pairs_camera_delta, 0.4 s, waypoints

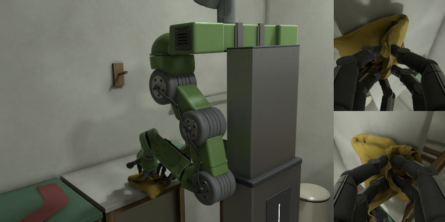R -23 285 1354, -57 64 52, 51 77 -38, 0, tips 18 -8 148, 18 9 148, -18 9 148, -18 -6 148. L -91 255 1307, -14 58 80, -47 -75 47, 2, tips 19 6 146, 18 -12 147, -18 -7 148, -18 8 148. Base. Camera 579, -4 -98 -20

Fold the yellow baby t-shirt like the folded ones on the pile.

R: position x=+0 y=-10 z=+0 rotation rx=+0.3 ry=+0.4 rz=-0.2 grip=-1 thumb thumb_x=+0 thumb_y=+35 thumb_z=-24 index index_x=+0 index_y=-48 index_z=-38 middle middle_x=+0 middle_y=-47 middle_z=-37 ring ring_x=+0 ring_y=+46 ring_z=-38 | L: position x=+0 y=+1 z=+1 rotation rx=+0.0 ry=+0.1 rz=-0.1 grip=-2 thumb thumb_x=+0 thumb_y=-31 thumb_z=-21 index index_x=+0 index_y=+44 index_z=-32 middle middle_x=+0 middle_y=+45 middle_z=-36 ring ring_x=+0 ring_y=-46 ring_z=-36 | base forward=+0 left=+0 turn_left=+0.0
